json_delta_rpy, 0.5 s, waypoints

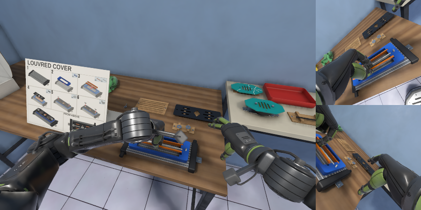R 460 -87 107, 44 22 -87, 77 41 49, 96, tips 15 -10 124, 24 103 125, 6 104 125, -10 40 66, -21 39 60. L 410 116 73, -1 -2 -100, -100 0 1, 1, tips 15 -38 124, 24 -54 125, 6 -54 125, -10 -41 61, -21 -40 55. Base. Camera 103 24 527, 73 22 -64, 28 -96 0

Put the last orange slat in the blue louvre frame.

{"right": {"position": {"x": 0.1, "y": -0.1, "z": -0.1}, "thumb": {"thumb_x": 0.1, "thumb_y": -0.1, "thumb_z": 0.2}, "index": {"index_x": 0.0, "index_y": 0.0, "index_z": 0.2}, "middle": {"middle_x": 0.0, "middle_y": 0.6, "middle_z": 0.0}, "ring": {"ring_x": -0.1, "ring_y": 0.1, "ring_z": -0.7}, "little": {"little_x": 0.3, "little_y": 0.0, "little_z": 0.1}}, "left": {"position": {"x": 2.4, "y": -1.0, "z": -2.2}, "rotation": {"roll": -0.3, "pitch": 7.9, "yaw": 0.5}, "grip": 0.00, "thumb": {"thumb_x": 0.7, "thumb_y": -4.2, "thumb_z": -1.1}, "index": {"index_x": -0.7, "index_y": 2.2, "index_z": -0.7}, "middle": {"middle_x": -0.2, "middle_y": 2.2, "middle_z": -0.9}, "ring": {"ring_x": -0.2, "ring_y": 0.7, "ring_z": 0.4}, "little": {"little_x": 0.4, "little_y": 0.0, "little_z": -0.2}}, "base": {"forward": 0.0, "left": 0.1, "turn_left": 0.0}}
